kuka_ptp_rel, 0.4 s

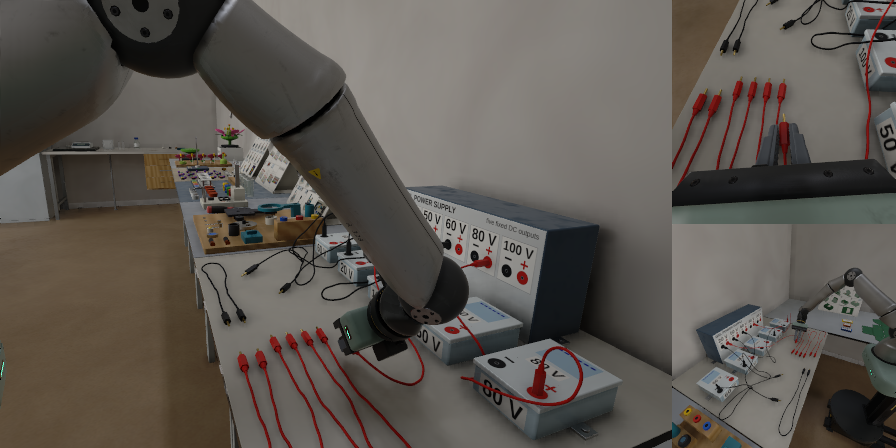R joints 38 53 21 91 33 58 46, 576 -66 44, 7 73 -68, 100 -5 5, 13. Torso joints 501. Base. Camera 236 -508 375, 55 80 -25, 83 -56 3

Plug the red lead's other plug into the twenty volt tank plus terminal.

PTP_REL {A1 -9.84, A2 -5.41, A3 -1.33, A4 -0.81, A5 -7.89, A6 -7.12, A7 5.07}
GRIP(0.0)
SET_torso({t1 0.9})
